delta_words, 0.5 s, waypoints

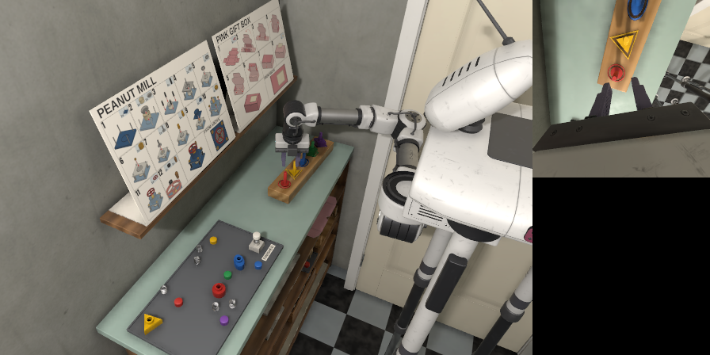R 94 864 1124, 0 99 17, 100 0 0, 35. Base. Camera 1015, 1 64 77, 100 -1 0

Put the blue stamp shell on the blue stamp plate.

R left 90 down 12 near 180 tipnear 5 B500500500
